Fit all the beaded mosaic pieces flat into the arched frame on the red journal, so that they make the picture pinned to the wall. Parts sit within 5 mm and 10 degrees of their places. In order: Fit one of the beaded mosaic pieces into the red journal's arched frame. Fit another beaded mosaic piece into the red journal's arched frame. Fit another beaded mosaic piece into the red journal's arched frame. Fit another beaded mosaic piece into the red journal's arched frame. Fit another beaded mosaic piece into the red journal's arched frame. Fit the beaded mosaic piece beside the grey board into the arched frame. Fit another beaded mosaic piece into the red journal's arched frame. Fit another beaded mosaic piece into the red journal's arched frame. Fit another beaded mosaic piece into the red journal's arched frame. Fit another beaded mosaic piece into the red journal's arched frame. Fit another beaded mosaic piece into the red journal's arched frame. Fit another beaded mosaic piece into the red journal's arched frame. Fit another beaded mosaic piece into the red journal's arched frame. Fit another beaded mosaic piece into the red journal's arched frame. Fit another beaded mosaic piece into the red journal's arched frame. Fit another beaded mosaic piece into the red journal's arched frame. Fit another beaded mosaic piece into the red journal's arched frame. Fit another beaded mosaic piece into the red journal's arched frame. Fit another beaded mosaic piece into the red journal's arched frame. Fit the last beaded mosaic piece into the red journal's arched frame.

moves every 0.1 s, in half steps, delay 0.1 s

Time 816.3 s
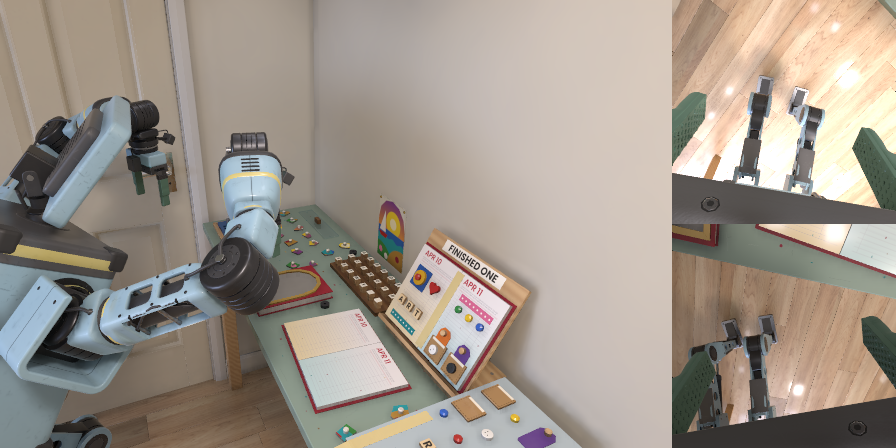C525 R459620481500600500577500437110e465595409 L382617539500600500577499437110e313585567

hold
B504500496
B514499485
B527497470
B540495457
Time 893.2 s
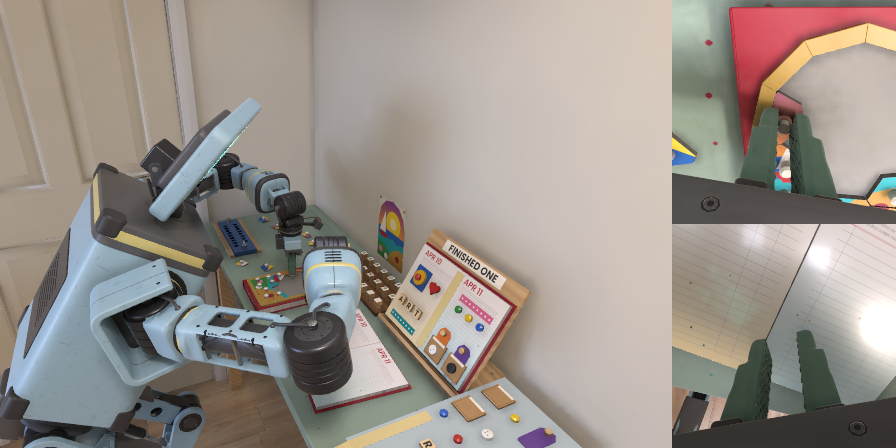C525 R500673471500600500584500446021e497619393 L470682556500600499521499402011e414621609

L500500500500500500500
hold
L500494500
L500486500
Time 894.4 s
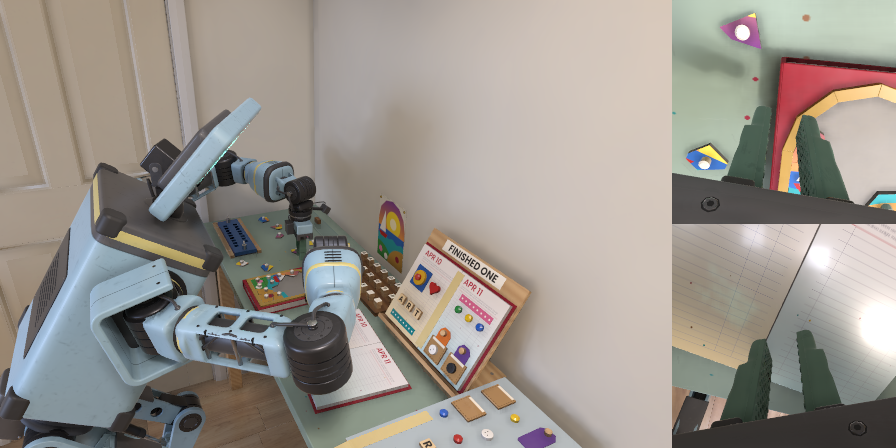C525 R500673471500600500584500446021e497619393 L478675570500600500533500405021e412618610

L558500600500476500500
L556502597500476500500
L548508581502478499500
L536520563502482499500
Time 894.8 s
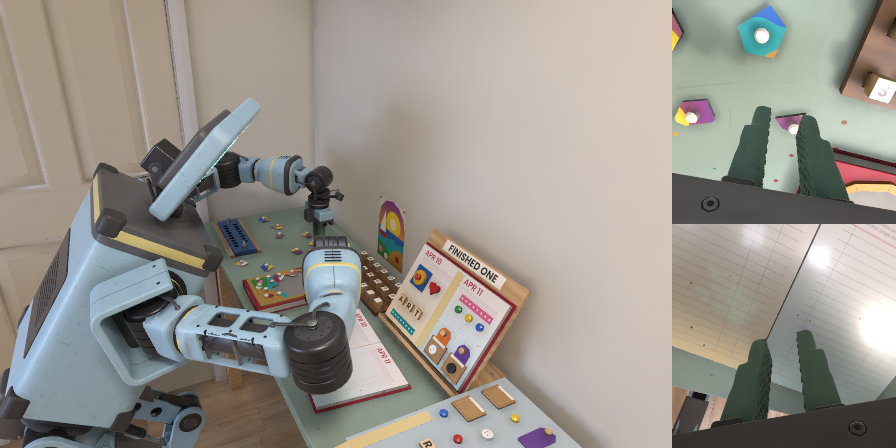C525 R500673471500600500584500446021e497619393 L491674592500600500550500413021e415620608

L523524540502488499500
L513524520
L506516506
hold
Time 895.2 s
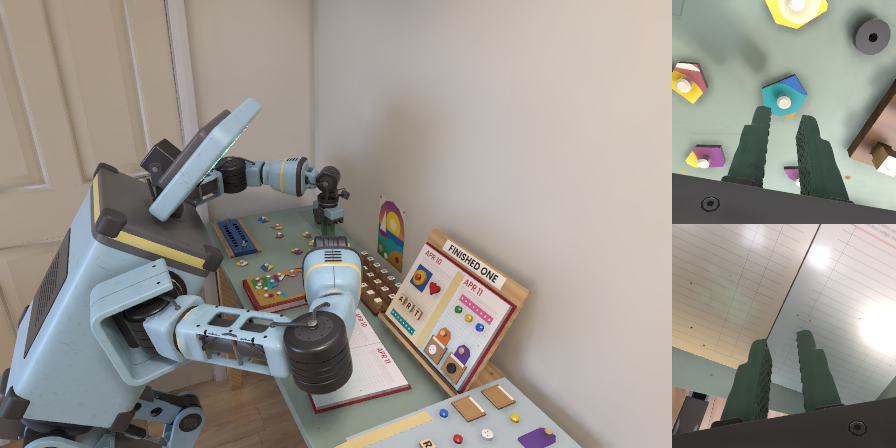C525 R500673471500600500584500446021e497619393 L496679602500600501557501418021e419623606

hold
L500500500
hold
L500504500
L500512500
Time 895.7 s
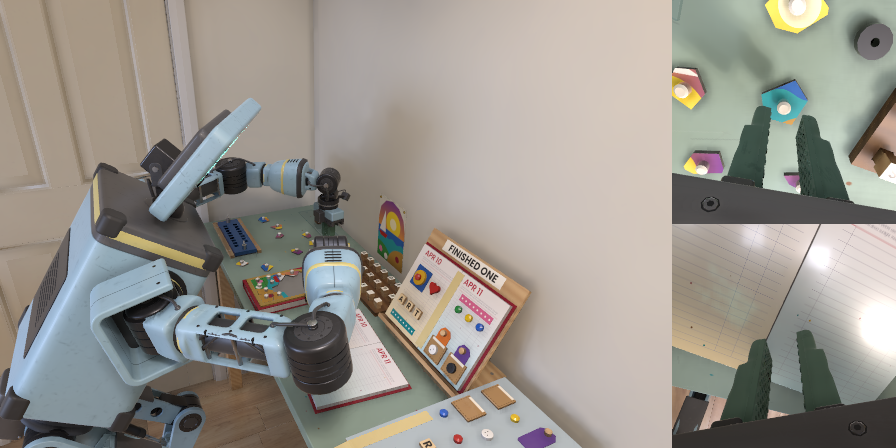C525 R500673471500600500584500446021e497619393 L497680602500600501557501418021e419623606

L500522500499500498500
L500528500
L500528500
L500524500
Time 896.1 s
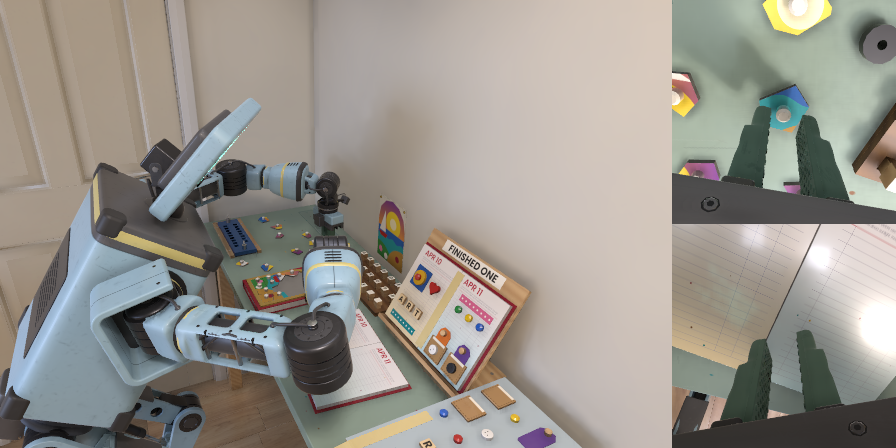C525 R500673471500600500584500446021e497619393 L497684602501600501557500418021e419625606

L500518500
hold
L500502500
L500500500500500500487
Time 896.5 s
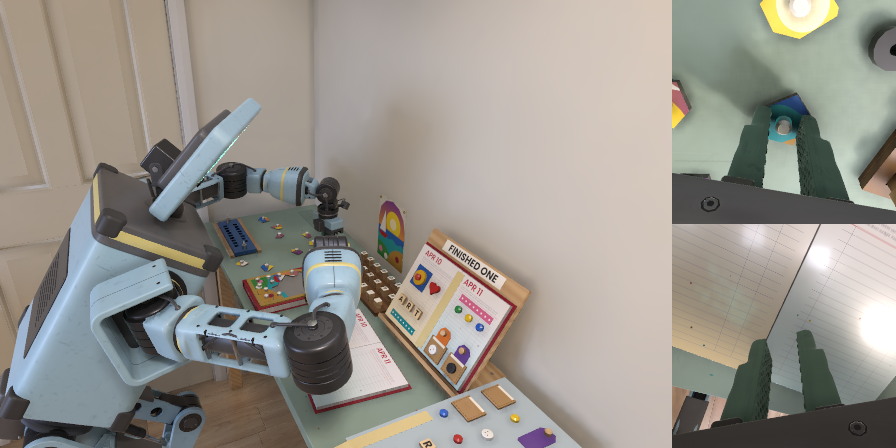C525 R500673471500600500584500446021e497619393 L497688602501600501557500418021e419627606

hold
hold
hold
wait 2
L500490500
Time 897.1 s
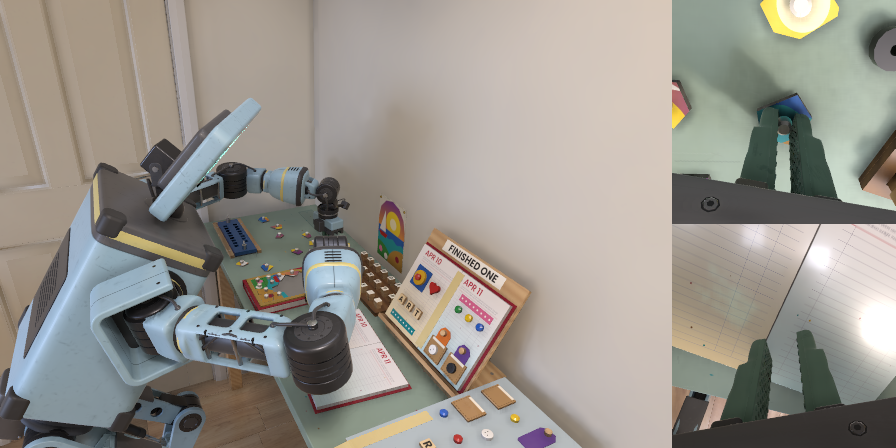C525 R500673471500600500584500446021e497619393 L496688602501600501557500418011e419627606

L499478498
L498458496
L494444489
L488444473500502500500e488464504
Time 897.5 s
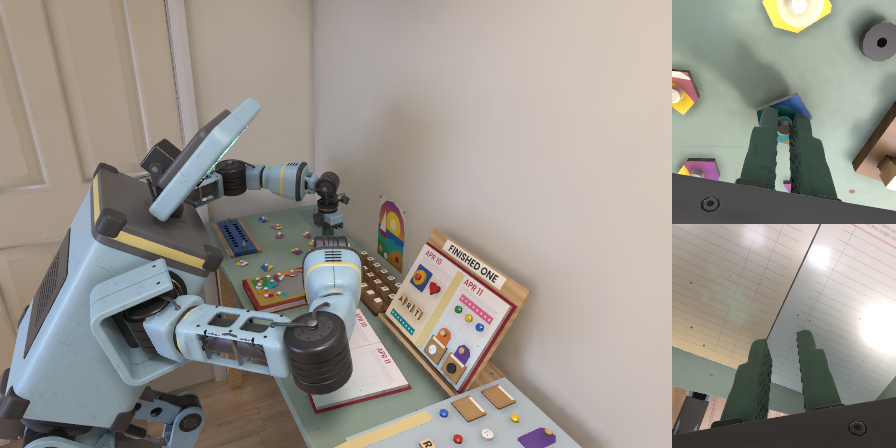C525 R500673471500600500584500446021e497619393 L496681601501600501557500418010e418625607

L477456453500504500500
L465472430500506500500
L455488411500508500500
L450498398498510501500
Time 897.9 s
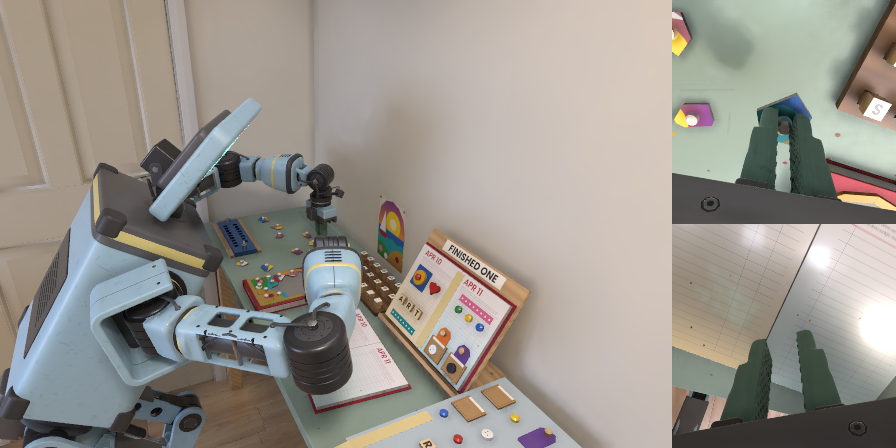C525 R500673471500600500584500446021e497619393 L490673589501600501554500416010e415619608

L450500393498510501500
L449500391501510502500
L448500390501510502500e510486490
L448500390498508501500e517482484
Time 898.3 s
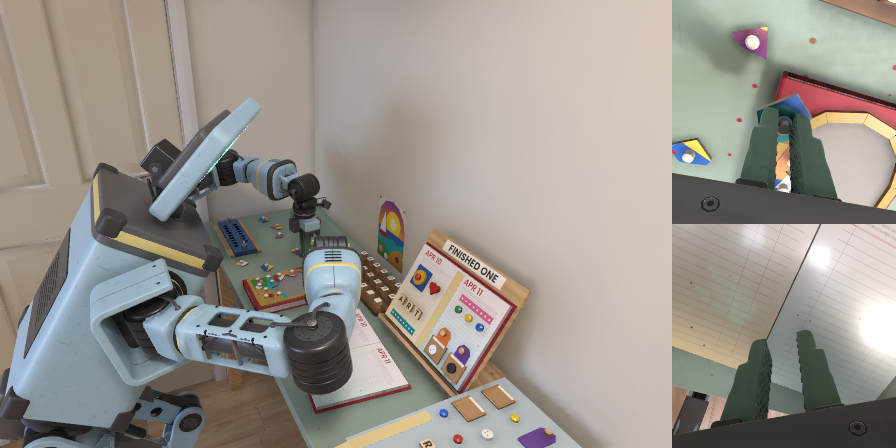C525 R500673471500600500584500446021e497619393 L479673565501600501548501412011e414617609

L449500391498508501500
L455500404498510501500
L460502417498508501500
L470510439498506501500
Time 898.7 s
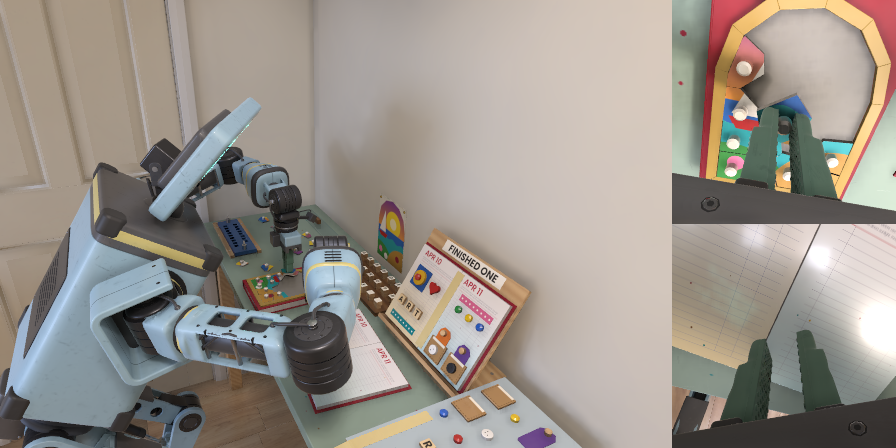C525 R500673471500600500584500446021e497619393 L468673543501600500542500409010e419614604

L482520462
L492522481500502500500
L496520493
L499512498
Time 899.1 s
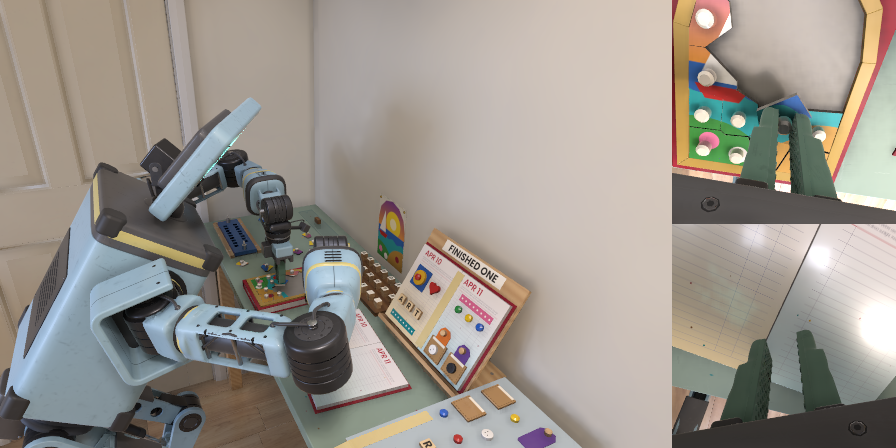C525 R500673471500600500584500446021e497619393 L464677535501600500540500408010e423616601

L500504500498500501500
hold
hold
L501506502
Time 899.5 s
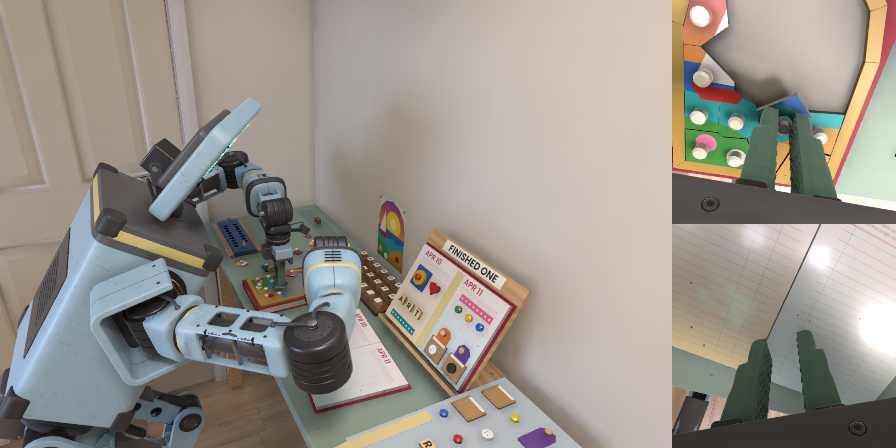C525 R500673471500600500584500446021e497619393 L464678535500600500540500408010e423616601

L501514502
L500514500
L500508500
L500508500
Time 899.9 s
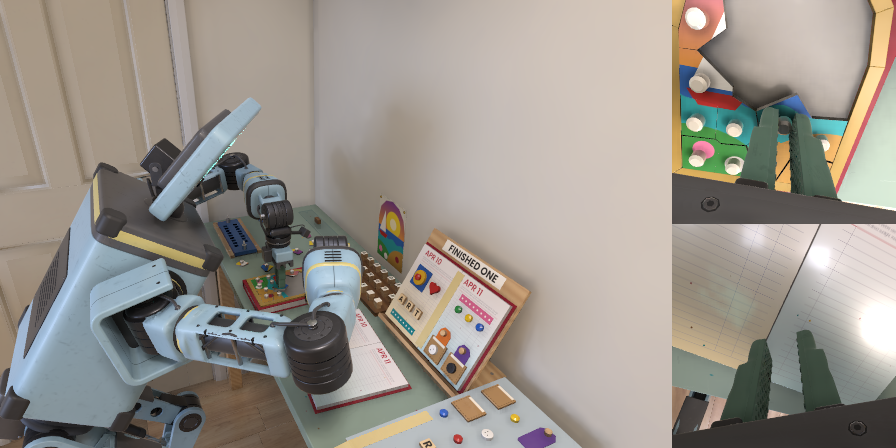C525 R500673471500600500584500446021e497619393 L464680535500600500540500408010e423618601

L500510500e501500502
L496508497e503498501
L494506497e502498499
hold
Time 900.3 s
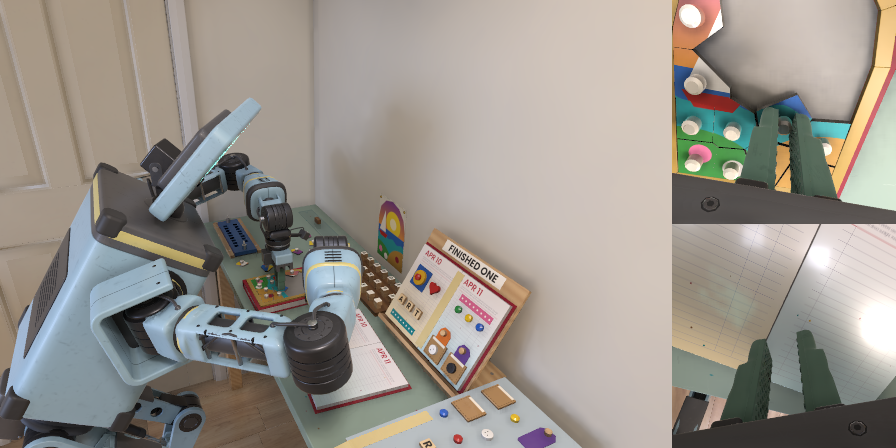C525 R500673471500600500584500446021e497619393 L464682535500600500540500408011e423618601

L497500499
hold
hold
L500500500500502500507
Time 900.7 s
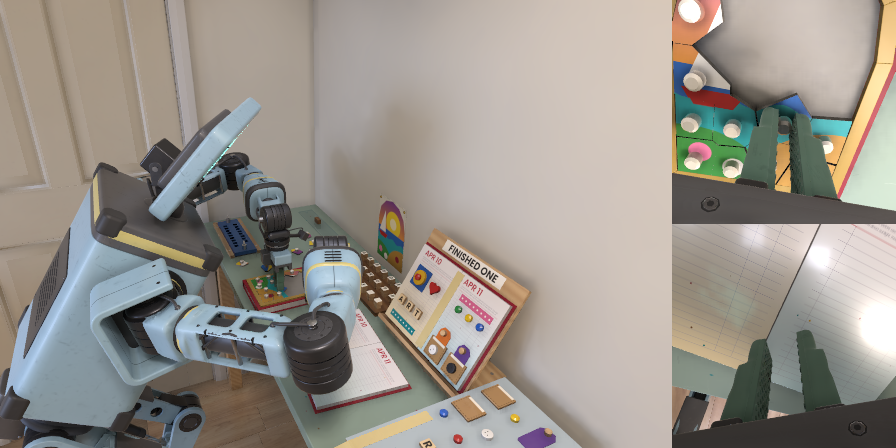C525 R500673471500600500584500446021e497619393 L463682535500600500540500408011e423618601

hold
hold
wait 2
L500490500
L501478502500498500500
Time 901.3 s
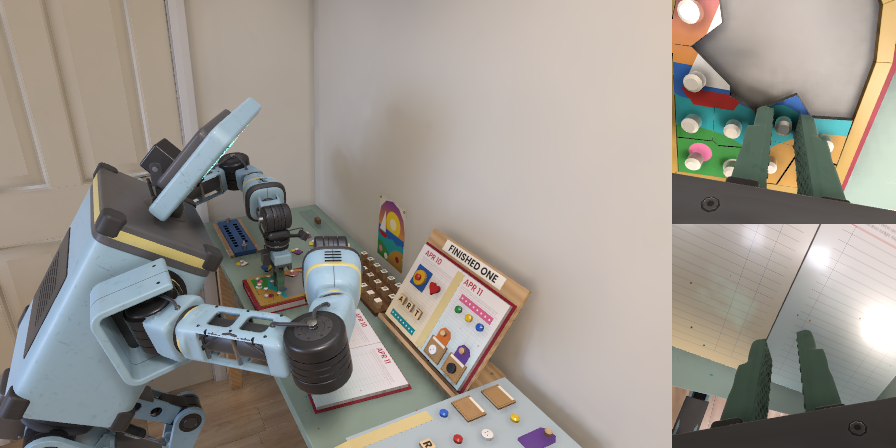C525 R500673471500600500584500446021e497619393 L463682535500600500539500408018e423618601

L498468505
L494466510500502500503
L483476523500506500500
L469490539500508500500
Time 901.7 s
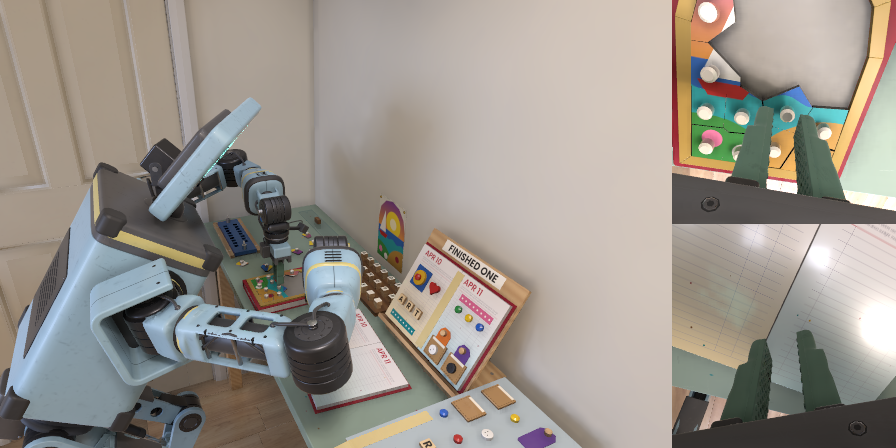C525 R500673471500600500584500446021e497619393 L463676536500600500539500408021e422615602

L454498559500512500500
L444500573500514500500e420504554
L437500581500514500500e403504556
L433500583500516500500e394512552
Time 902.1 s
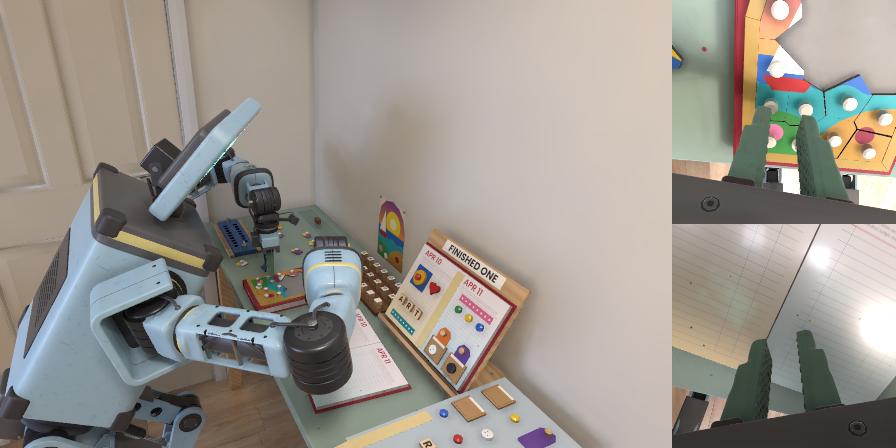C525 R500673471500600500584501446021e497619393 L452675550501600499530499404021e403616615

L433500586501516502500e387518547
L434500585501514502500e386520536
L437500581501514502500e385520527
L443504571503514501500e398520516
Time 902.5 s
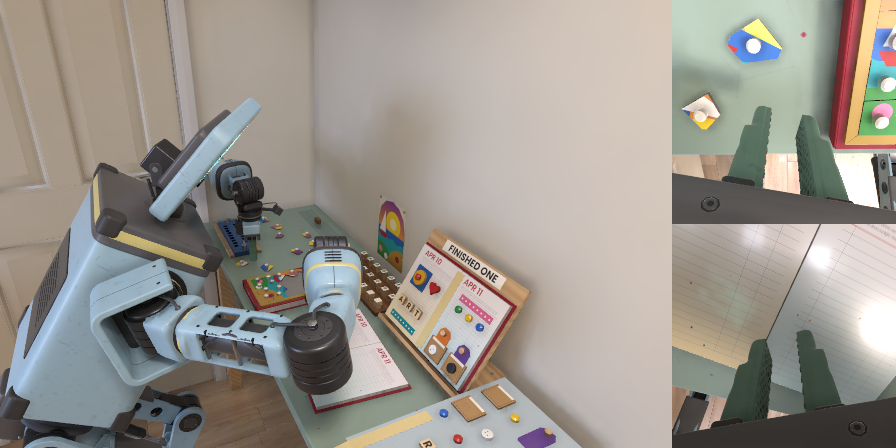C525 R500673471500600501584501446021e497619393 L439675567501600499520499402021e383619622

L456514558502512499500e415516507
L468524542501510502500e441520504
L481522524e469514501
L492520511500502500500
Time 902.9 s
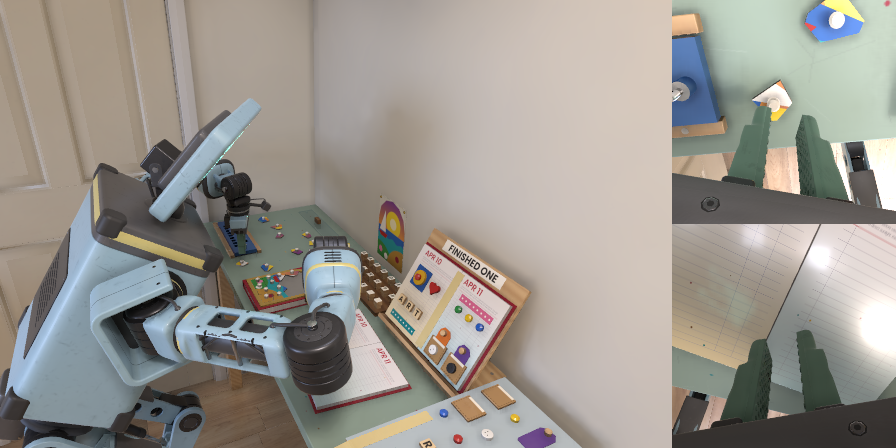C525 R500673471500600500584500446021e497619393 L428678581500600499510499400021e363624625

L499512503
hold
hold
hold
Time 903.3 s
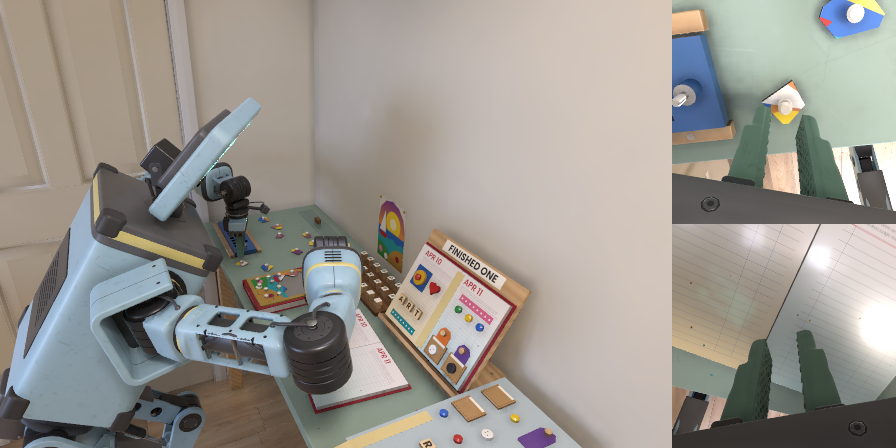C525 R500673471500600500584500446021e497619393 L428680582501600499509499400021e362625625

L500508500
L501518497
L501524497
L499526498501500502500
L500526500
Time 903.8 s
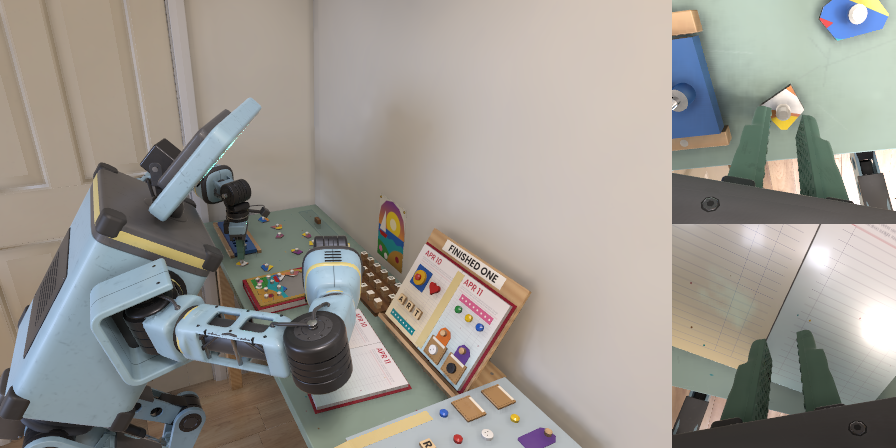C525 R500673471500600500584500446021e497619393 L428683581501600500509500400021e363626625

L500522500
L500512500
hold
hold
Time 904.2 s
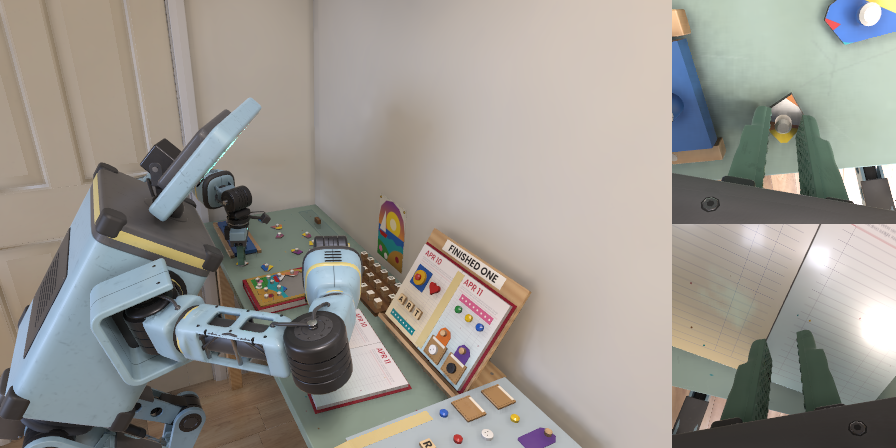C525 R500673471500600500584500446021e497619393 L428688581500600500509500400021e364627625

L500500500500500500487
hold
hold
hold
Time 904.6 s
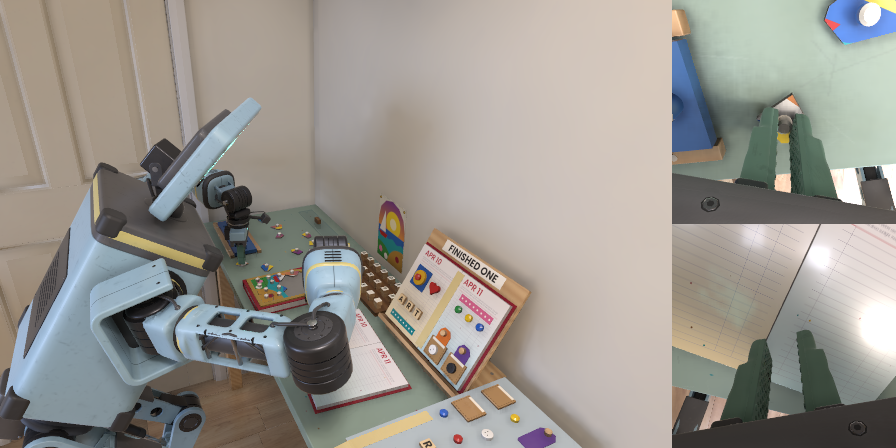C525 R500673471500600500584500446021e497619393 L428688581500600500509500400010e364627625

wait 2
L500492500
L500478500
L502458499500496500500
L506444494500490500500
L516446487500474500500
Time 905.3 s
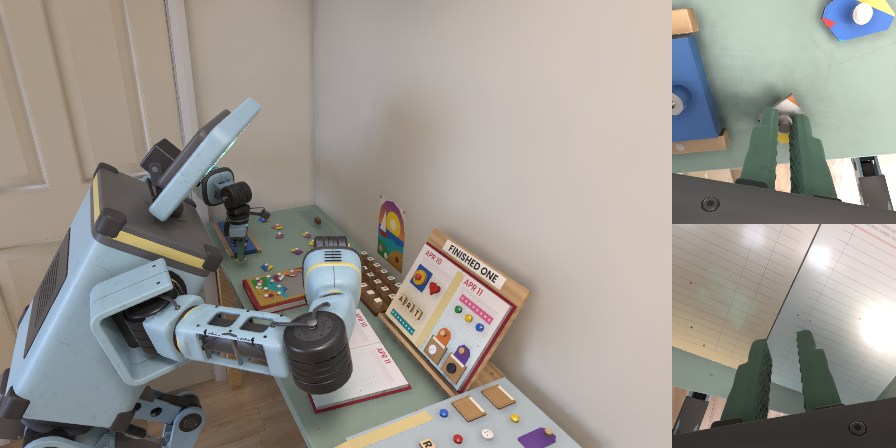C525 R500673471500600500584500446021e497619393 L428683581500600500511500401010e364626625

L529456478500456500500e544474497
L546474467500436500500e565472495
L556490456500422500500e581476491
L562498451498416501500e588474482
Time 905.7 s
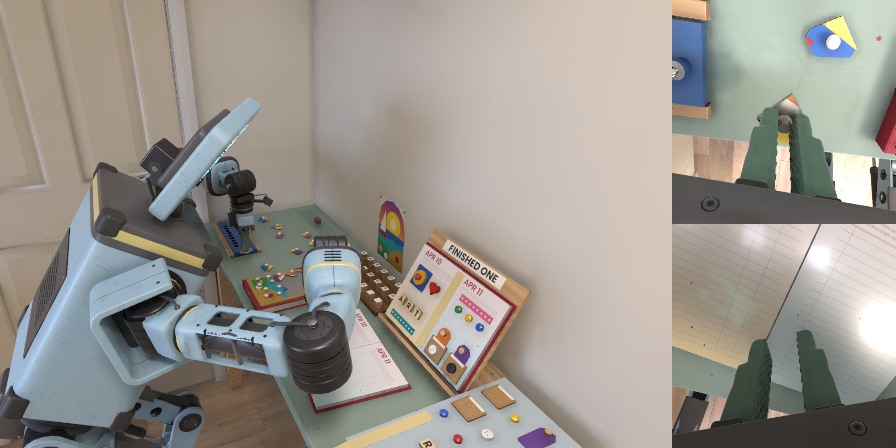C525 R500673471500600500584500446021e497619393 L434673576500600500541500409010e373620624

L566500449500414500500
L567500448500412500500
L567498448499414498500
L567500446499414498500
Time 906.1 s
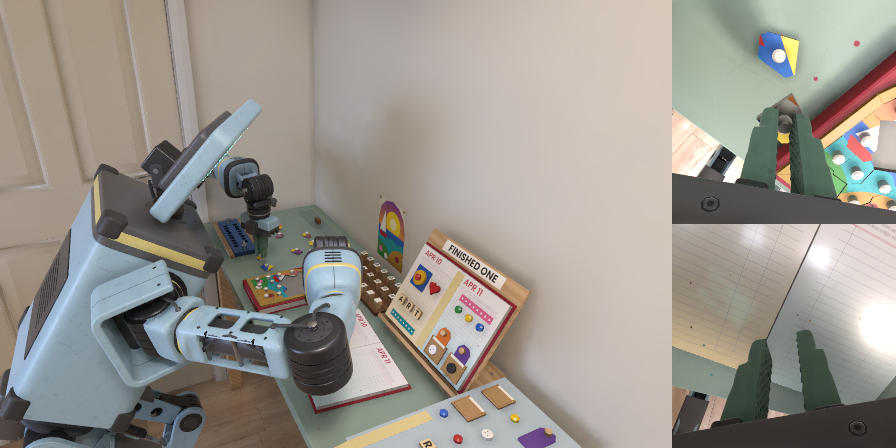C525 R500673471500600500584500446021e497619393 L450673564499600500592501460010e397615617

L565500447500414500500e576480459
L559500453500416500500e563480462
L552502461499424498500e550490466
L537512471500444500500e537500476
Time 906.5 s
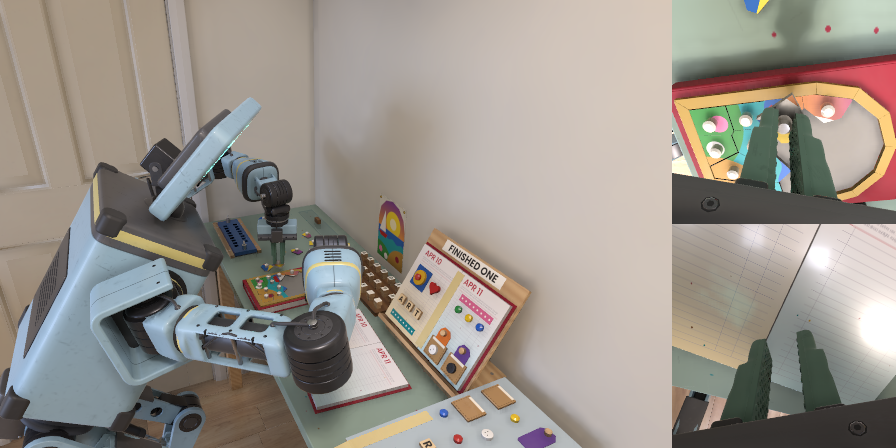C525 R500673471500600500584500446021e497619393 L464673552499600499597501523010e412612609

L525516482500462500500e526502481
L511520492499480498500
L503518496
L500510500
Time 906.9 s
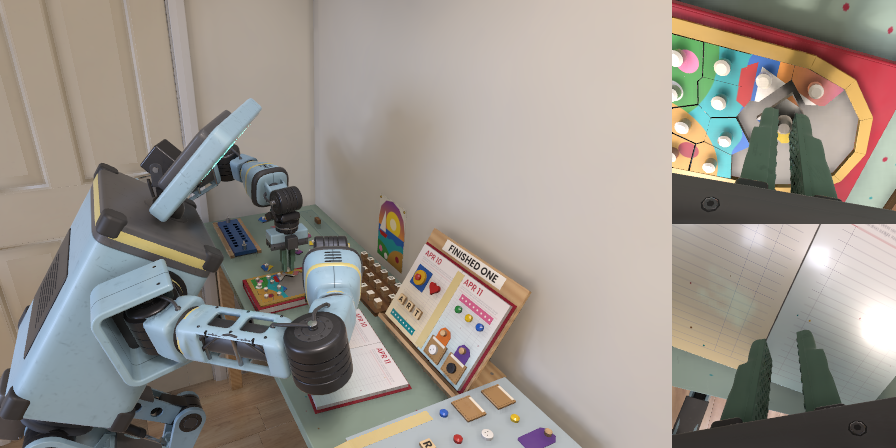C525 R500673471500600500584500446021e497619393 L468677549500600499589501546010e416613606

hold
hold
hold
Re499490503 L498508501
L498516501503500501500
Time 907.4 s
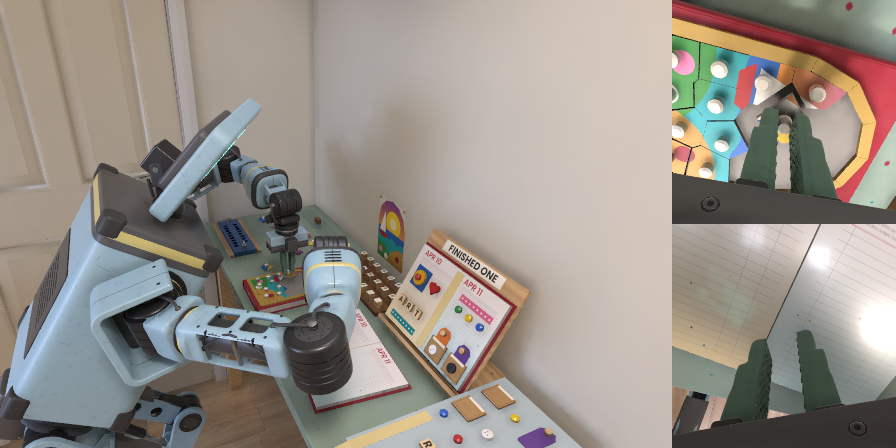C525 R500673471500600500584500446021e497619393 L468678549500600499589500546010e416613606

L498514501
L500510500
L500508500
L498510501
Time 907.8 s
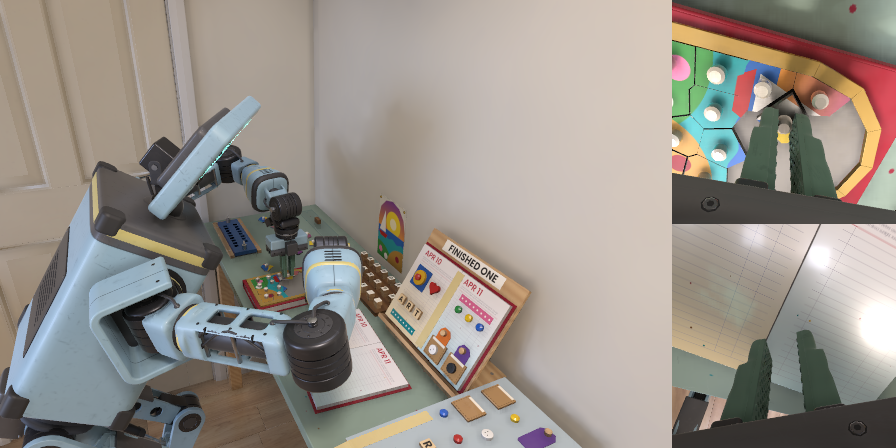C525 R500673471500600500584500446021e496618393 L468681549500600500589500546010e417614606

L496510502
L497506504
hold
hold
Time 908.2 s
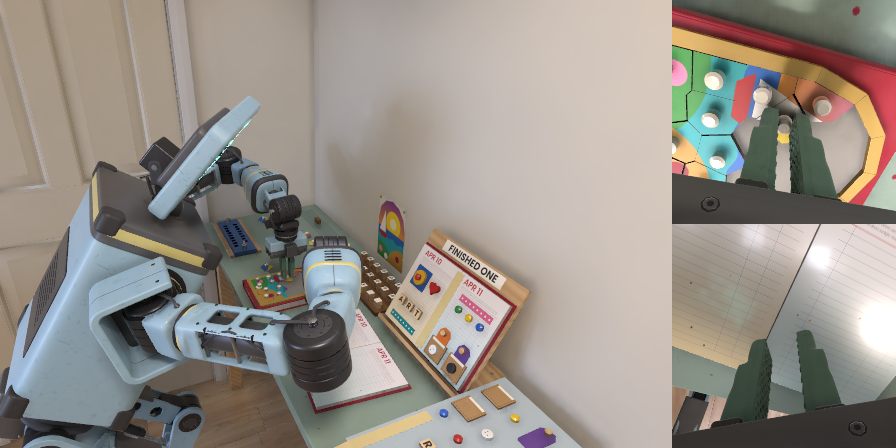C525 R500673471500600500584500446021e496618393 L468682549500600500589500546010e416614606

L499502503500500500507
hold
hold
hold
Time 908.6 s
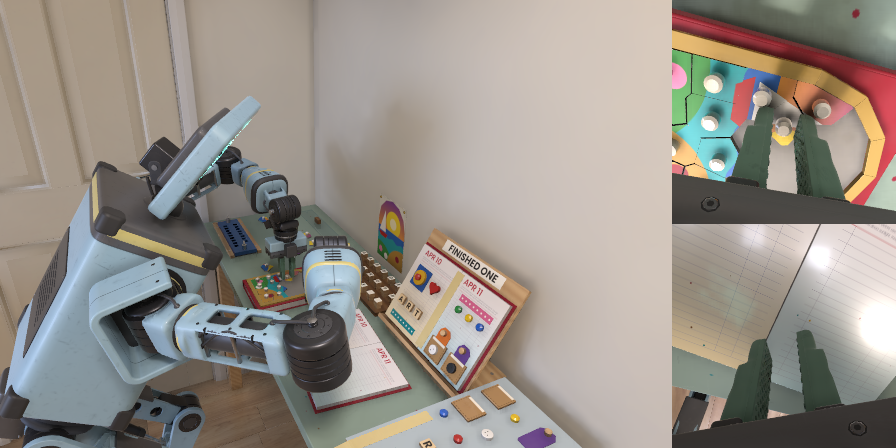C525 R500673471500600500584500446021e496618393 L467682550500600500589500546017e416615607

hold
L502490499
L501478497
L498468501500504500500
L491468509500510500503
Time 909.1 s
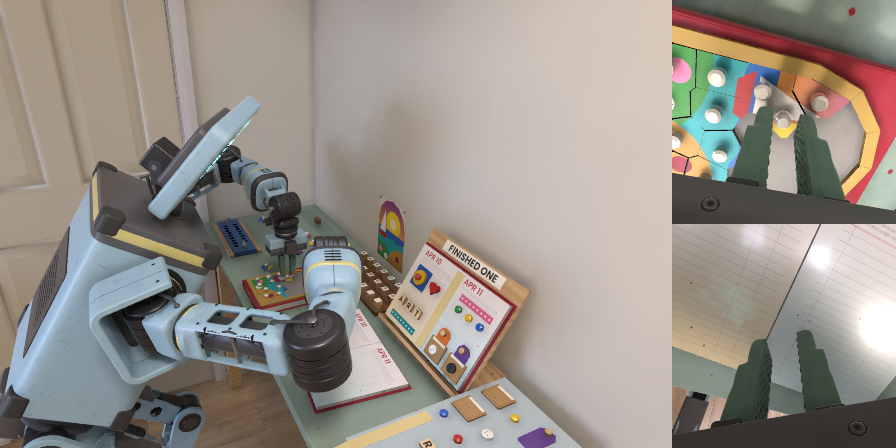C525 R500673471500600500584500446021e496618393 L468679550500600500589500545017e416614606

L483476523500524500500
L471490538500540500500
L457498555500554500500e439506539
L448500569500564500500e425508542
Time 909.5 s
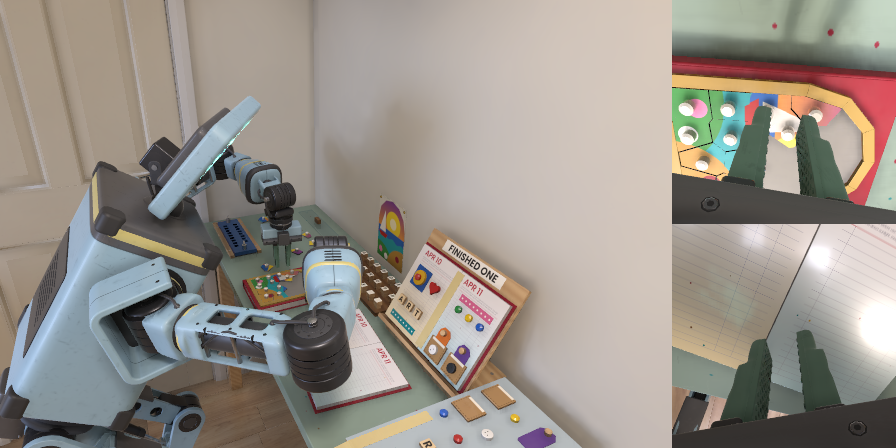C525 R500673471500600500584501446021e496618393 L463675556500600500597500523020e410612610

L446500572500570500500e416514543
L448504569501568502500e420518536
L460514556501556502500e436516525
L472524540500542500500
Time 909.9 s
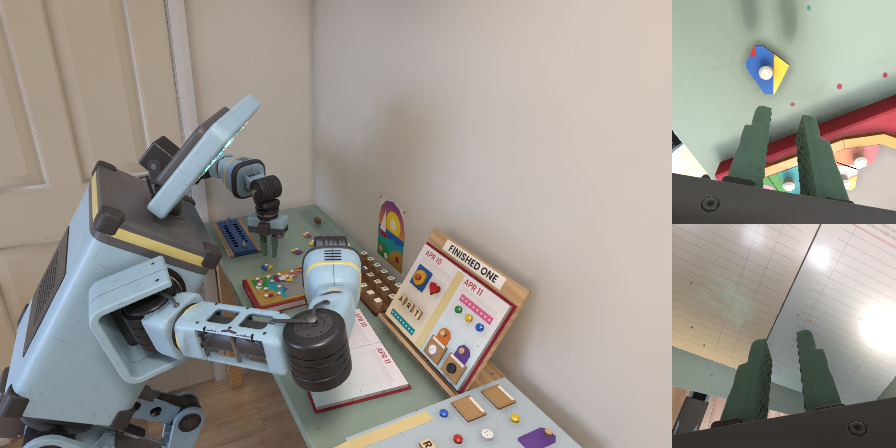C525 R500673471500600500584500446021e496618393 L451675571500600500596500474020e393615619

L485524522500524500500
L493518508501510502500
L498510501
L500504500
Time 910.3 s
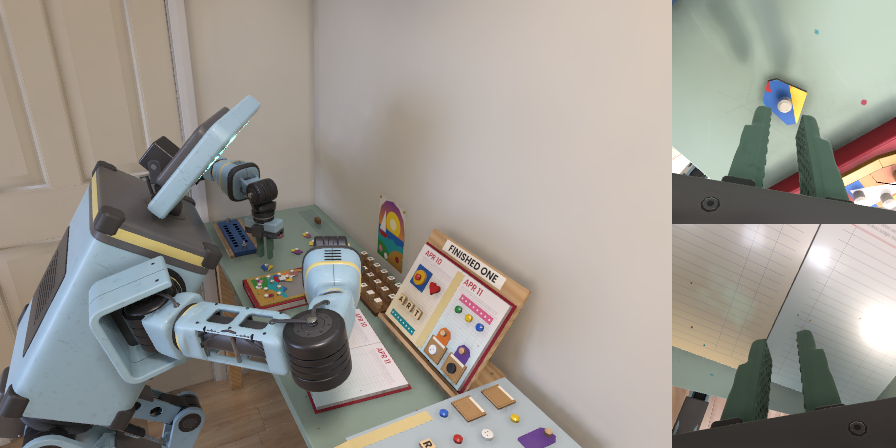C525 R500673471500600500584500446021e496618393 L448680575500600500591500459020e386618622

L500500500500500500500
L500500500
L500502500
L501508502
L501516502499500498500
L501522502
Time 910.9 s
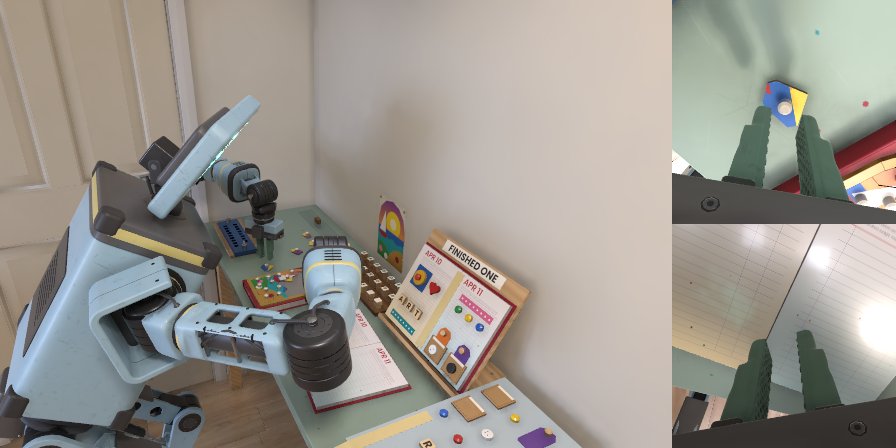C525 R500673471500600500584500446021e496618393 L448681576500600500591500458020e386620622

L500526500
L502526499
L502522499
L500512500
